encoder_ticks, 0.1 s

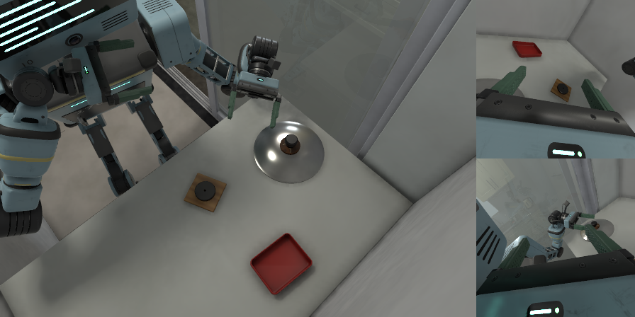R joints 116 9 -39 128 -103 67 49, 306 106 403, 5 97 -23, 95 -12 -28, 110. L joints 42 32 38 137 -94 87 1, 439 329 200, 73 -62 -27, -57 -78 25, 110. Torso joints 318. Base. Camera 881 40 976, -41 22 -89, 50 87 -1
3370,2153,1602,3507,875,2807,2604,110,2525,2407,2478,3604,979,3034,2055,110,318,0,0,2048

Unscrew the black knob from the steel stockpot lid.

3369,2156,1603,3508,877,2807,2603,110,2526,2407,2475,3605,977,3033,2057,110,318,11,-14,2076
